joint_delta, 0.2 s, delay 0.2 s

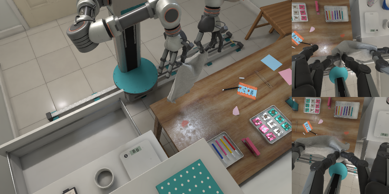R joints 103 28 -77 101 90 -92 152, 638 -88 1173, 32 18 -93, 22 -97 -11, 0, tips 0 -10 145, 23 100 132, 0 7 145, -23 99 132. L joints 115 20 -95 72 -77 81 -47, 640 34 1185, 32 -18 -93, -19 -97 13, 1, tips 0 11 145, 23 -64 146, 0 -7 144, -23 -64 147. Torso joints 668. Base. Camera 1046 -501 1857, -42 25 -87, 50 87 1

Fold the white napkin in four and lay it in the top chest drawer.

R481477459439393576459500t500503499i500503498m500494497r500500501 L475477486432436429454499t500496499i500500500m500506497r500500500
